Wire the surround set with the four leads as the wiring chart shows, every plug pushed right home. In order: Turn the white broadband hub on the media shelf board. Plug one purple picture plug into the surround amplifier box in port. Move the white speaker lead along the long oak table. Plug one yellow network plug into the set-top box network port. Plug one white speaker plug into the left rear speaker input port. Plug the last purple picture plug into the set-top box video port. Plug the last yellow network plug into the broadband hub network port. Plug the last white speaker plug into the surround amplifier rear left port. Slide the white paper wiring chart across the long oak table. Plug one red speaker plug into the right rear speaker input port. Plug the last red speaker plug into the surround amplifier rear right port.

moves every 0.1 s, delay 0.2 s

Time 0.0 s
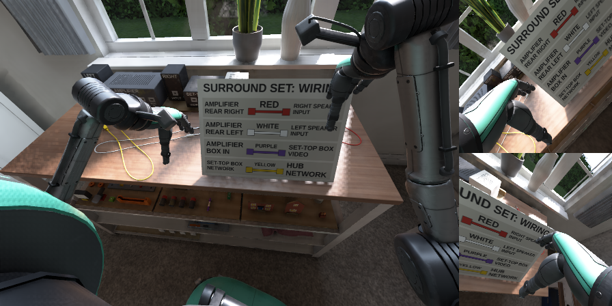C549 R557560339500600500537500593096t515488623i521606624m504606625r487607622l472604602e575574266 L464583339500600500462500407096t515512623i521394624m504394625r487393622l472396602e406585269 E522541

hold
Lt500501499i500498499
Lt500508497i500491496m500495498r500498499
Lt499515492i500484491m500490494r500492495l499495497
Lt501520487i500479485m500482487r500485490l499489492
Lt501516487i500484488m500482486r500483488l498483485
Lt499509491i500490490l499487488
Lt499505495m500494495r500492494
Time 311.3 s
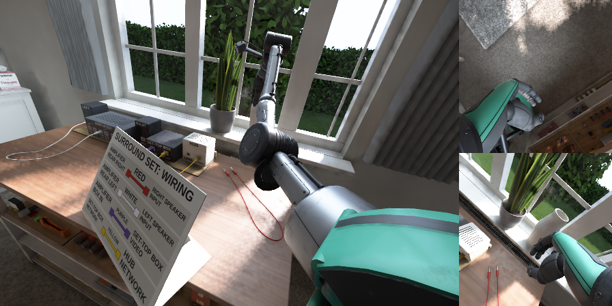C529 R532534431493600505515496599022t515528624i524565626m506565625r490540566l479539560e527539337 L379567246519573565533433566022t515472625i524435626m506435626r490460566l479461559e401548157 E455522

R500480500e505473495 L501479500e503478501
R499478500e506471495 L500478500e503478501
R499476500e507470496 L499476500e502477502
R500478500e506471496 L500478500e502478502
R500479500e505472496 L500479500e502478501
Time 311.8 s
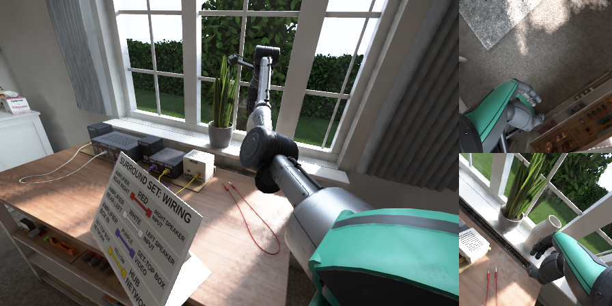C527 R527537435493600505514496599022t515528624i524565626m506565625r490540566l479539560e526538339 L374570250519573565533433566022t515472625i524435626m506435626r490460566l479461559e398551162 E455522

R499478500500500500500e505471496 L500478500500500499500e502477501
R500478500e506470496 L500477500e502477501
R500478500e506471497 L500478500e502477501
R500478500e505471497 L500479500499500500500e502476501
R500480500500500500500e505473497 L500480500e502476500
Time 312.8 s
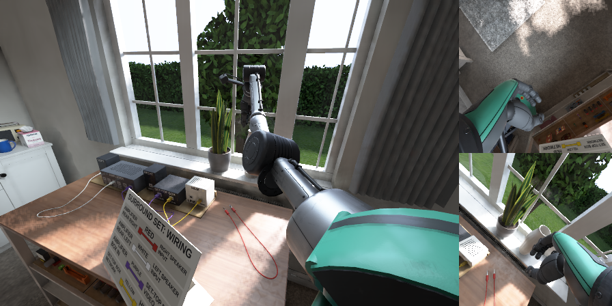C524 R520542442493600504514497599022t515528624i524565626m506565625r490540566l479539560e525536342 L368575256519574565532433567022t515472625i524435626m506435626r490460566l479461559e395553168 E455522

Re501499501
hold
hold
R500499500
R500503500e501504501 L500503500e499503500
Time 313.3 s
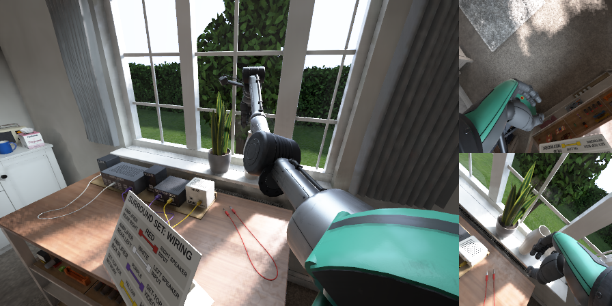C523 R520543442493600504514497599022t515528624i524565626m506565625r490540566l479539560e526535341 L368575256519574565532433567022t515472625i524435626m506435626r490460566l479461559e395552168 E455522

R500511500e502513502 L500511500e499510500
R500519500e502522503 L500518500e499516500
R500519501e503524503 L500518501e498516499
R500515500e503521504 L500515500e497516500
R501505499e503512503 Le498512500
L500498499
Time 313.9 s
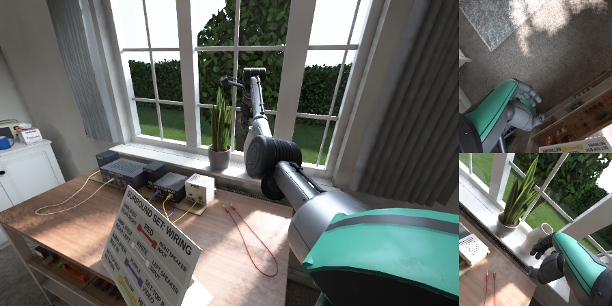C524 R521544441494600504514497599022t515528624i524565626m506565625r490540566l479539560e527538342 L369577256519574565532433567022t515472625i524435626m506435626r490460566l479461559e396552167 E455522

hold
hold
hold
E502501
E516516
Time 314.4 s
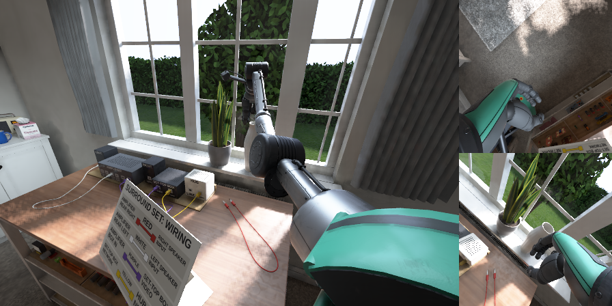C524 R521541440493600504514497599022t515528624i524565626m506565625r490540566l479539560e529537342 L370574255519574565532433567022t515472625i524435626m506435626r490460566l479461559e396551166 E455522

E542542
E568568
E578579
E566567
hold
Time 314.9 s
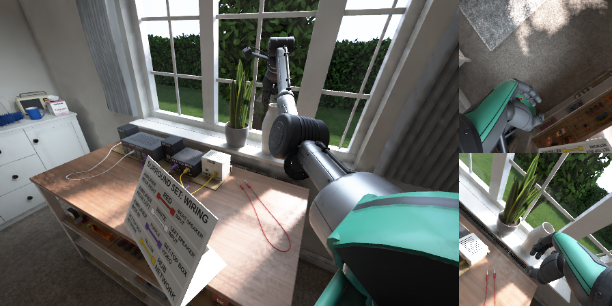C535 R559538435494600505532497595022t515528624i524565626m506565625r490540566l479539560e548534337 L376571280531574560544433560022t515472625i524435626m506435626r490460566l479461559e386548188 E466533

hold
hold
hold
hold
hold
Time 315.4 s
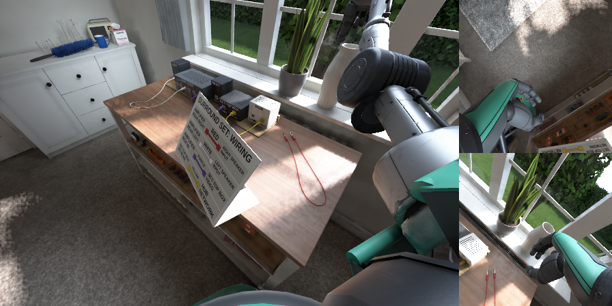C546 R595535424495600506548497587022t515528624i524565626m506565625r490540566l479539560e567530329 L387568305541574553554433551022t515472625i524435626m506435626r490460566l479461559e380545213 E476543

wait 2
R499496500501501501500
R497491500503503502500
R494485501506506504500e503503499
R489480502509508506500e507504500
R484475502511509508500e507504500
R476472502512510511500e505504499
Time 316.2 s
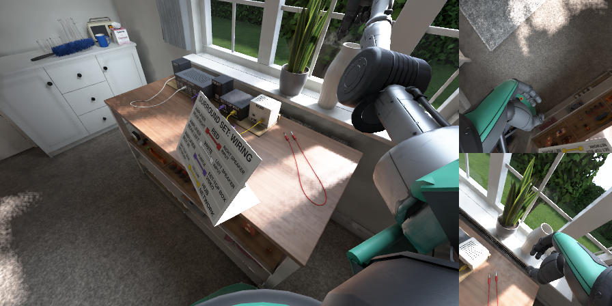C546 R593531425492599513554493584022t515528624i524565626m506565625r490540566l479539560e568531329 L387568305541574553554433551022t515472625i524435626m506435626r490460566l479461559e380545213 E476544

R467472502512509512500e505505498
R457474500512508514500e507506498
R446481497511506515500e509508498
R437490494508504516500e509508497
R429502489504502517500e509508497
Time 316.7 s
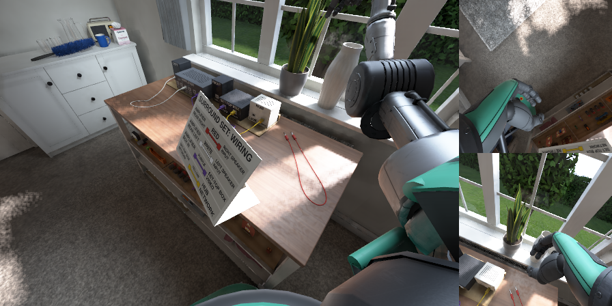C546 R575516426476590536569489572022t515528624i524565626m506565625r490540566l479539560e571535328 L387568305541574553554433551022t515472625i524435626m506435626r490460566l479461559e380545213 E476544

R424517483500501517500e509509497
R424531477495501516500e510509496
R428544471490501515500e509508496
R434556464486502514500e510509495
R443562458484503511500e510508495
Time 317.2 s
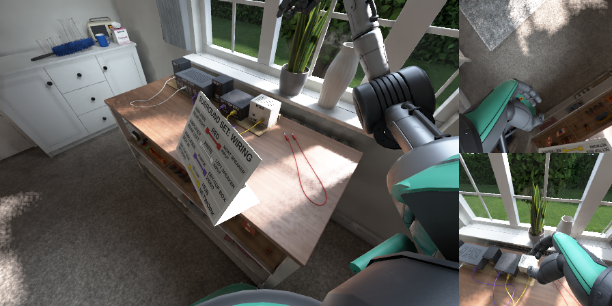C546 R540522420456580541573505568022t515528624i524565626m506565625r490540566l479539560e575538327 L387568305541574553554433551022t515472625i524435626m506435626r490460566l479461559e380545213 E476544

R455564455482504508500e510508495
R466563454481504506500e508507496
R475557456482505504500e507506496
R483549459484505502500e506504497
R491538466487504500500e504503498
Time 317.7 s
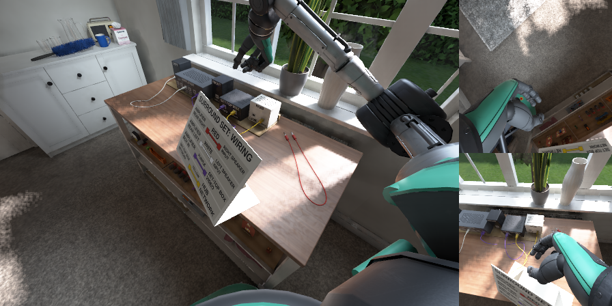C546 R510557395444580520574538555022t515528624i524565626m506565625r490540566l479539560e581544324 L387568305541574553554433551022t515472625i524435626m506435626r490460566l479461559e380545213 E476543

R495527475490503499500e502502499
R497514486494502500500e502500499
hold
hold
R501499500
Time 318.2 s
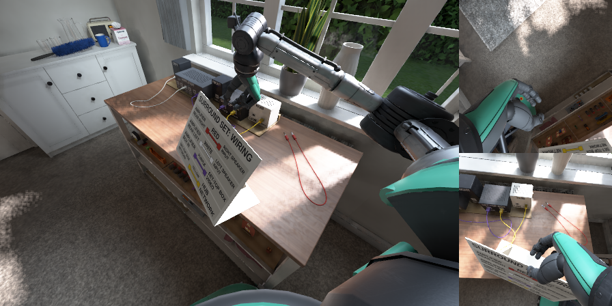C546 R506572381445583510578547542022t515528624i524565626m506565625r490540566l479539560e583545323 L387568305541574553554433551022t515472625i524435626m506435626r490460566l479461559e380545213 E476544

hold
R500501500t500497500i500502500m500503500
R499504499i500503500
R497507497i500502500
R496512496t500494500i500506500m500506500
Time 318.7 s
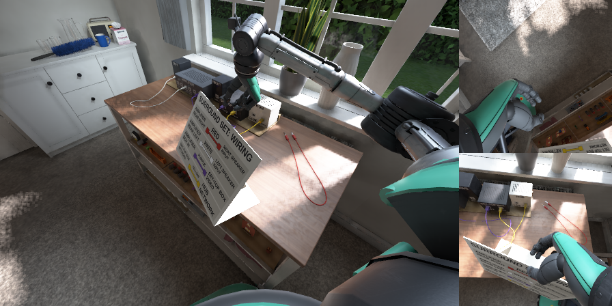C546 R506573381445583509577547542026t515526624i524567626m506568625r490540566l479539560e583545323 L387568305541574553554433551022t515472625i524435626m506435626r490460566l479461559e380545213 E476543

R494515495499500499500t500498500i500502500m500502500
R494516495t500494500i500506500m500506500
R494515495500500500500
R494513496
R494512496
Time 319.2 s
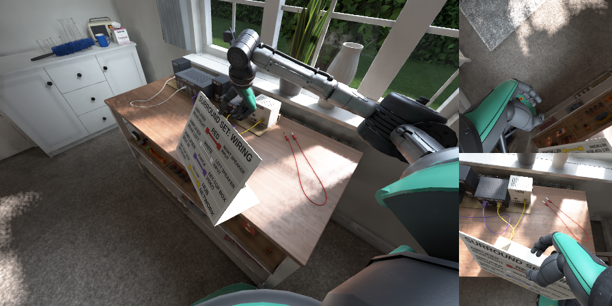C546 R503581378445583509578547542039t515520624i524574626m506574626r490540566l479539560e582548323 L387568305541574553554433551022t515472625i524435626m506435626r490460566l479461559e380545213 E476544

R494512497
R495512497
R496510497
R497507498
R498503499
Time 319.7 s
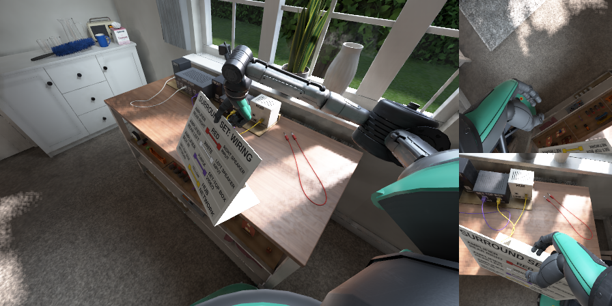C546 R500587376445583509578547542041t515519624i524575626m506575626r490540566l479539560e581551322 L387568305541574553554433551022t515472625i524435626m506435626r490460566l479461559e380545213 E476544

hold
hold
Rt500504500i500496500m500497500
Rt500506500i500494500m500491500
Ri500494500m500495500
Rt500504500i500494500m500494500
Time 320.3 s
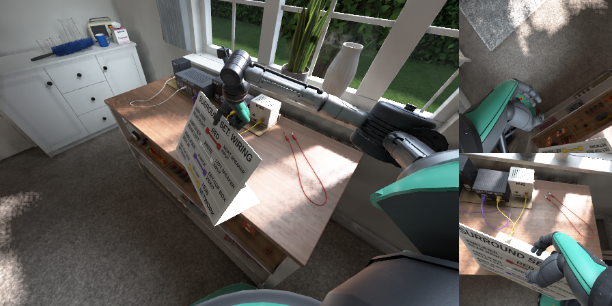C546 R500588376445583509578547542037t515521624i524573626m506574626r490540566l479539560e580551322 L387568305541574553554433551022t515472625i524435626m506435626r490460566l479461559e380545213 E476544

Rt500504500i500495500m500496500
Rt500504500
Ri500497499m500498499
Rt501509498i499495499m500495498r500500498l500501498
Rt500502500i500497500m500497500r499500500l500501500
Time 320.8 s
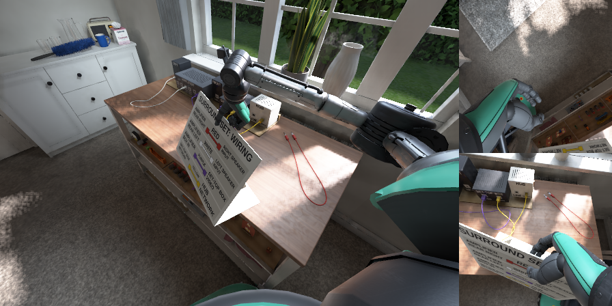C546 R500588376445583509578547542022t515527624i524565626m506565626r490540566l479539560e580551322 L387568305541574553554433551022t515472625i524435626m506435626r490460566l479461559e380545213 E476544

Rt500503501i500497501m500496501r500500501l500500501
Rt500501501i501496500m500497501r500500501
Rt500504500i500494500m500495500
Rt500505500i500494500m500495500
Rt500505500i500499500m500495500
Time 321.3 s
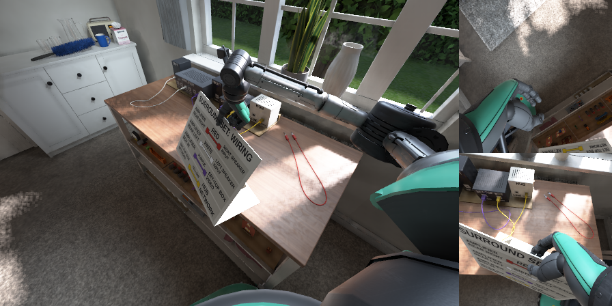C546 R500588376445583509578547542011t515533625i524559625m506559625r490540566l479539560e580551322 L387568305541574553554433551022t515472625i524435626m506435626r490460566l479461559e380545213 E476544

Rt500505500m500495500
Rt500505500m500497500
Rt500505500i500501500m500500499
Rt500508497i499495498m500495497l500500499
Rt502521490i498488495m499487493r500500497l501500497
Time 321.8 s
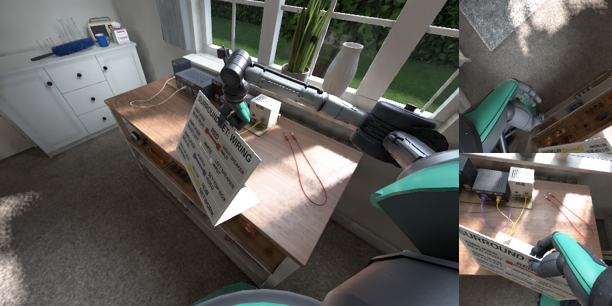C546 R500588376445583509578547542001t515540625i524557626m506555626r490540566l478539560e580551322 L387568305541574553554433551022t515472625i524435626m506435626r490460566l479461559e380545213 E476544

Rt504533481i496482492m498479488
Rt505535479i496482492m498479488r500500497l501500497
Rr500500497l501500497
Rr500500497
Rr500500497l500500498
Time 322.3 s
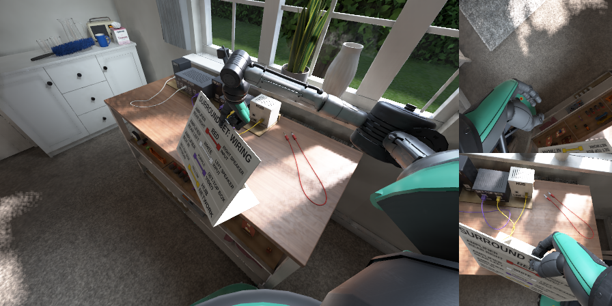C546 R500588376445583509578547542000t514542623i520554625m506554625r490540562l479539556e580551322 L387568305541574553554433551022t515472625i524435626m506435626r490460566l479461559e380545213 E476544

R500498499r500500497l500500498
hold
R501498500m499480487r500501498l500501498
hold
hold
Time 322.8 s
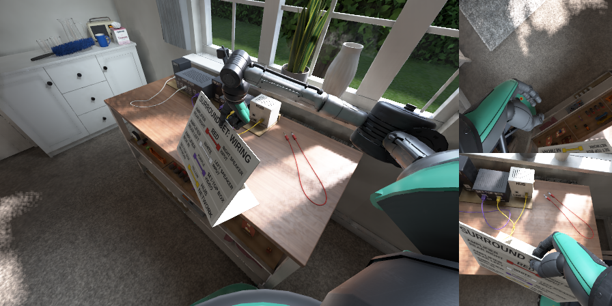C546 R500588376445583509578547542000t514542623i520554625m506554625r491540558l479540553e580551322 L387568305541574553554433551022t515472625i524435626m506435626r490460566l479461559e380545213 E476544

R501498501r499501499l500501499
R503497502500499500500
R507497505500497500500
R511497507500495500500t505534480r500501499l500501499
R514497509500493500500
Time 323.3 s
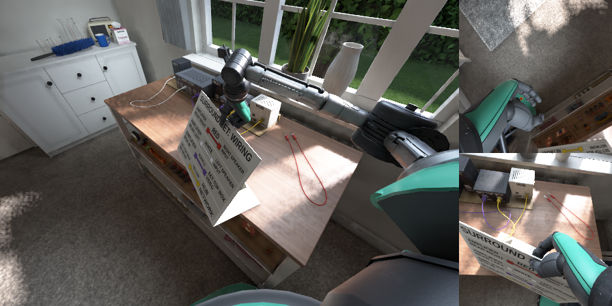C546 R501587377445583508577547544000t514542623i519554625m506553625r490541557l478541551e581550322 L387568305541574553554433551022t515472625i524435626m506435626r490460566l479461559e380545213 E476544

R514498510500492500500
R514499510500492500500
R513499509500493501500
R511499508500494500500
R508498506500495500500
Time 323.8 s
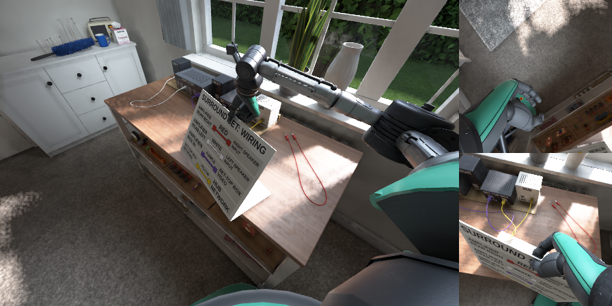C546 R508587382445583500570547554000t514542623i519554625m506553625r490542556l478542550e586549320 L387568305541574553554433551022t515472625i524435626m506435626r490460566l479461559e380545213 E476544

hold
hold
hold
hold
R501500500
hold
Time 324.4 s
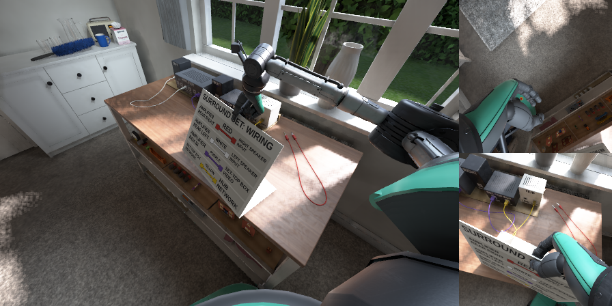C546 R510587384445583498568546557000t514542623i519554625m506553625r490542556l478542550e587549320 L387568305541574553554433551022t515472625i524435626m506435626r490460566l479461559e380545213 E476544

R500500499499500500500
hold
hold
Rt504534480i500482491m499480487r500501500
R501499500
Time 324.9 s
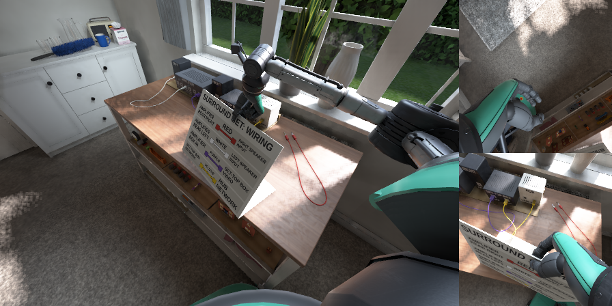C546 R510587384445583497568547557000t514542623i519554625m506553625r490542556l478542550e587549320 L387568305541574553554433551022t515472625i524435626m506435626r490460566l479461559e380545213 E476544

R503499503500498500500t504534481i499483492
R507499505500495500500i498485493
R511498508500493501500i497486494
R514499510500491500500t503534480i496488495
R514499510500491500500e506494498
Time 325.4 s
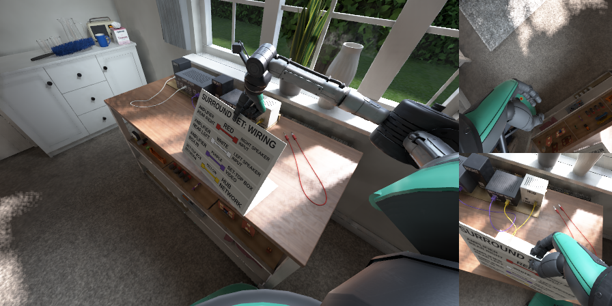C546 R512587385445583495565547560000t515541624i526553624m506553625r490543556l478542550e588549319 L387568305541574553554433551022t515472625i524435626m506435626r490460566l479461559e380545213 E476544

R513499510500492500500i496486494
R510500507500494500500
R506501504i497485493
Ri498484492
hold
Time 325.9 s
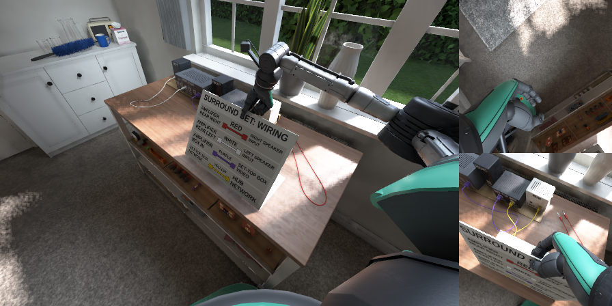C546 R518588389446583487556547568000t514542623i522554625m506553625r490543556l478542550e590547318 L387568305541574553554433551022t515472625i524435626m506435626r490460566l479461559e380545213 E476544

Ri497485493m499480488
Ri496487494
R500500499t502527487i498490496m499484492
Rt501509497i500496499m500494498
Rt500499500i501500500m500500499
Rt500499500i500501500m499501499
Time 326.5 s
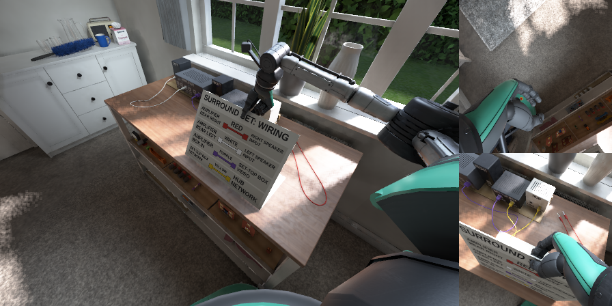C546 R518588390446583487556547568000t514542623i523554625m506553625r490543556l478542550e590547318 L387568305541574553554433551022t515472625i524435626m506435626r490460566l479461559e380545213 E476544

Rt500499499i500502499m500502499
Rt500499500
Rt500499500m500501500
hold
Rt500497500i501503500m499502500
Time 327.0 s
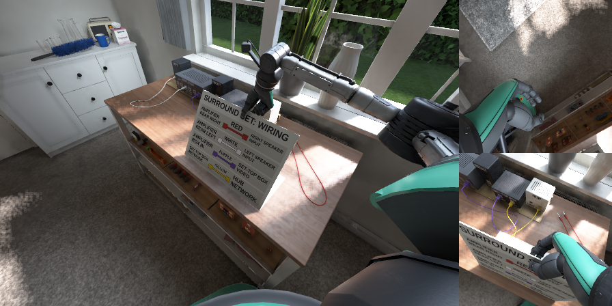C546 R518588390446583487556547568002t515539624i524557625m506556625r490543556l478542550e590547318 L387568305541574553554433551022t515472625i524435626m506435626r490460566l479461559e380545213 E476544

Rt500491500i501510500m500509499r500499502l500498504
Ri500511500m500510499r500498506l500499503
Rt500493501i499505501m501506500r500499504l501498505
R501499500t500496501i499501501m501502501
R502497502t500493501i499503501m500505501r500500502l500500502
R503493503t500497500i500501500m500502500l500500502
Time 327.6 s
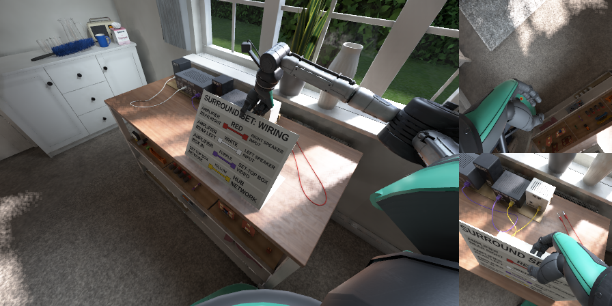C546 R518588390446583487556547568022t515530624i524568625m506566625r490541561l478540554e590547318 L387568305541574553554433551022t515472625i524435626m506435626r490460566l479461559e380545213 E476543

R505485506t500496500i500503500m500504500r500500502
R507478509i500502500m500502500r500500502l500500502
R508474510r500500502
R508474510r500500502l501500502
R507478508
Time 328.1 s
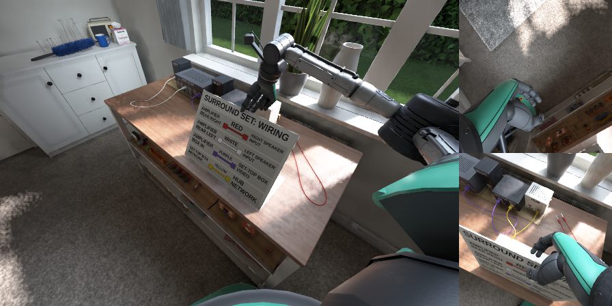C546 R520582392446583487556547568032t515524625i524570626m506571625r490541563l478539558e590545319 L387568305541574553554433551022t515472625i524435626m506435626r490460566l479461559e380545213 E476544

R506485506r500499501
R503492503r500499501
R501497501
hold
hold
